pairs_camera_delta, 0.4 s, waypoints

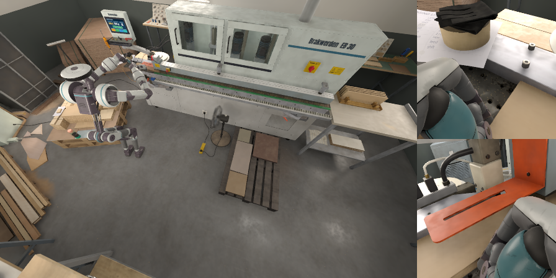R -1003 -1076 2146, -30 -11 95, 91 -33 25, 0, tips 30 54 100, 26 59 153, 9 55 93. L -1186 -1149 2184, 45 35 83, 55 62 -56, 0, tips 30 -54 100, 24 -68 156, 9 -55 93. Base. Camera 2154, 1 -54 -84

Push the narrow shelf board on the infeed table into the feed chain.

R: position x=+2 y=-1 z=+3 rotation rx=+0.2 ry=+0.0 rz=+0.2 thumb thumb_x=+0 thumb_y=+1 thumb_z=+0 index index_x=-2 index_y=+14 index_z=+4 | L: position x=-19 y=+53 z=-42 rotation rx=-0.5 ry=+0.6 rz=+0.4 thumb thumb_x=+0 thumb_y=+0 thumb_z=+0 index index_x=+2 index_y=+13 index_z=-4 | base forward=+0 left=+0 turn_left=-0.1
